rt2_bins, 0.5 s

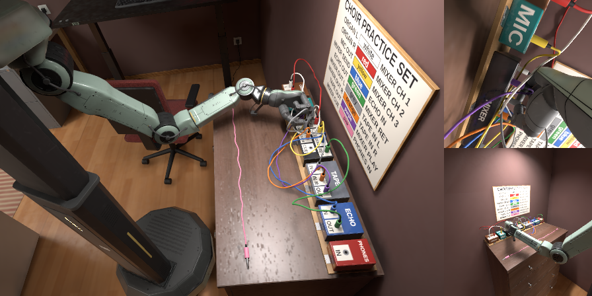R 402 -669 94, -64 -73 -23, 75 -66 3, 0, tips 21 44 128, 25 69 131, 8 54 76, -13 52 67. Base. Camera -319 -712 797, 57 32 -76, 36 -92 -12

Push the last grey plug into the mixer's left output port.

0 128 128 118 128 128 128 255 128 128 128 128 128 128 128 128 128 128 128 128 128 128 128
